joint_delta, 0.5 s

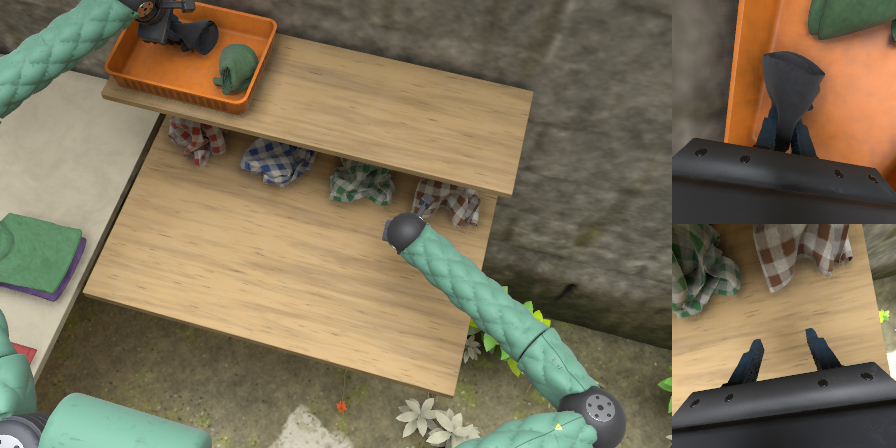R joints 81 55 -91 112 60 -71 62, 806 -265 94, 42 0 -91, 0 -100 0, 59. L joints 108 44 -98 77 92 -73 -54, 1000 339 397, 42 -9 -90, -91 -5 -42, 18. Torso joints 649. Base. Camera -19 -317 1705, 45 12 -89, 28 -96 1

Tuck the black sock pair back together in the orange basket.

L498512500523493504512495 B500500500
